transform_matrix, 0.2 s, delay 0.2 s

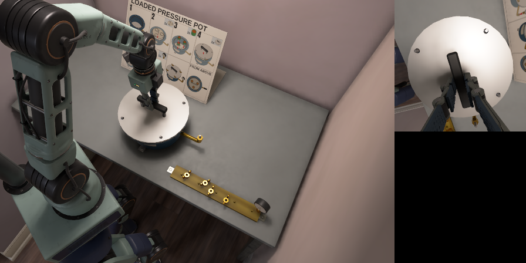R 375 157 176, 0 0 -100, 92 39 0, 19. Camera 124 -408 1072, 30 37 -88, 78 -62 0
matrix: -0.393 0.919 -0.004 0.375 0.919 0.393 0.000 0.157 0.002 -0.003 -1.000 0.176; gripper: 0.019

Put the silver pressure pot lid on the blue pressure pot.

matrix: -0.393 0.920 -0.004 0.376 0.920 0.393 0.001 0.157 0.002 -0.003 -1.000 0.172; gripper: 0.039
